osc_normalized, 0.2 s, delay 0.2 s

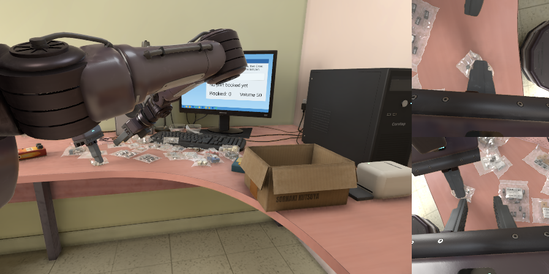R 599 -160 85, 27 72 -64, 94 -35 0, 40. L 577 -82 17, -5 -30 -95, -99 17 0, 0. Camera -236 -384 321, 96 -10 -26, -10 -99 1

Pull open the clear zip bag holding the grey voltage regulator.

[0.000, 0.000, 0.000, 0.000, 0.000, 0.000, 0.28, 0.000, 0.000, 0.000, 0.000, 0.000, 0.000, 0.99]
